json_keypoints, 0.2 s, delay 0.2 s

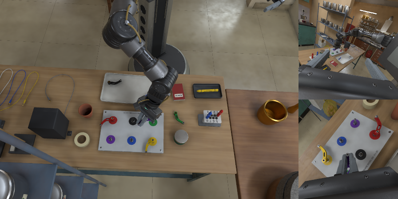R 534 -589 69, 8 -51 -86, -99 -16 0, 8. L 465 68 392, -9 -99 -7, -99 8 13, 110. Camera 802 -781 987, -33 29 -90, 59 81 4
{"right": {"points": [523.6, -527.4, 172.2, 547.7, -586.3, 69.5, 519.6, -590.9, 69.5]}, "left": {"points": [475.1, 187.1, 400.1, 400.7, 72.7, 400.5, 529.1, 62.9, 383.1]}}

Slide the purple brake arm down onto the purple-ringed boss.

{"right": {"points": [504.9, -603.0, 174.7, 541.3, -656.4, 73.1, 522.9, -665.2, 73.2]}, "left": {"points": [474.7, 186.5, 400.4, 400.2, 72.1, 400.7, 528.7, 62.3, 383.3]}}
